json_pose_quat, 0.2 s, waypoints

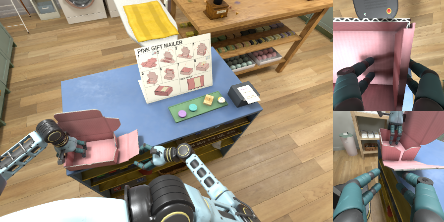R 323 -184 835, 30 86 -42, 95 -27 13, 32, tips 19 -25 131, 19 23 130, -19 25 131, -19 -25 131. L 432 98 816, 0 -2 -100, 12 99 -2, 60, tips 18 38 131, 19 -38 131, -19 -39 131, -19 38 131. Base. Camera 26 -212 1627, 53 -17 -83, -27 -96 2
{"right": {"position": [0.323, -0.184, 0.835], "rotation": [0.280, -0.650, -0.535, -0.461], "gripper": 0.032, "thumb": [0.019, -0.025, 0.131], "index": [0.019, 0.023, 0.130], "middle": [-0.019, 0.025, 0.131], "ring": [-0.019, -0.025, 0.131]}, "left": {"position": [0.432, 0.098, 0.816], "rotation": [0.000, 0.058, 0.998, -0.011], "gripper": 0.060, "thumb": [0.018, 0.038, 0.131], "index": [0.019, -0.038, 0.131], "middle": [-0.019, -0.039, 0.131], "ring": [-0.019, 0.038, 0.131]}, "base": [0.000, 0.000, 0.000]}

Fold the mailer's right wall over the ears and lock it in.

{"right": {"position": [0.346, -0.175, 0.852], "rotation": [0.239, -0.583, -0.620, -0.468], "gripper": 0.034, "index": [0.019, 0.025, 0.131], "ring": [-0.019, -0.025, 0.132]}, "left": {"position": [0.431, 0.099, 0.808], "rotation": [0.001, 0.058, 0.998, 0.002], "gripper": 0.059, "thumb": [0.018, 0.039, 0.131], "index": [0.019, -0.038, 0.132], "middle": [-0.019, -0.038, 0.131]}, "base": [0.000, 0.001, 0.000]}
